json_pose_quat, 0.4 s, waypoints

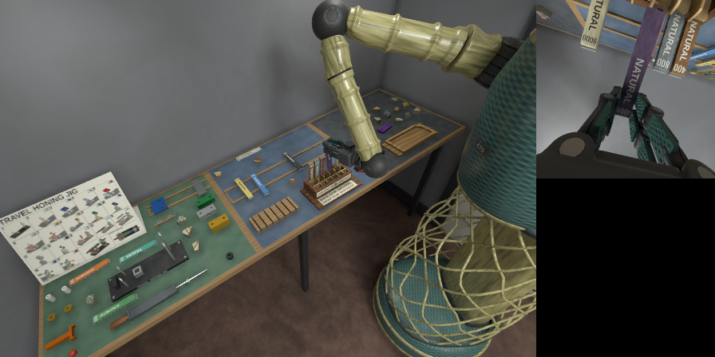R 545 -302 243, 53 -82 -22, 84 54 0, 24. Base. Camera 714 568 954, 8 -70 -71, -99 0 -11
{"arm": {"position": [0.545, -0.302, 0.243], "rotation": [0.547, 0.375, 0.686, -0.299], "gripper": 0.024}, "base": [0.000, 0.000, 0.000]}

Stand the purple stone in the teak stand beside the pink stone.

{"arm": {"position": [0.528, -0.314, 0.225], "rotation": [0.631, 0.333, 0.607, -0.350], "gripper": 0.016}}
